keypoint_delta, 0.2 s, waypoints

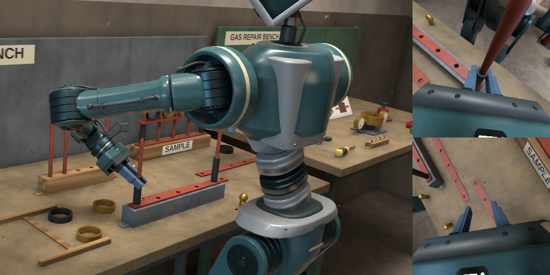R 143 547 1943, -33 89 -31, -48 12 87, 44. L -112 580 1430, 80 57 -18, -22 -1 -98, 19. Base. Camera 700, 3 29 96, 99 -12 0

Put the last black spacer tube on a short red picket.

R500500500500500500500500500 L500502500504500518496500481 B500500500
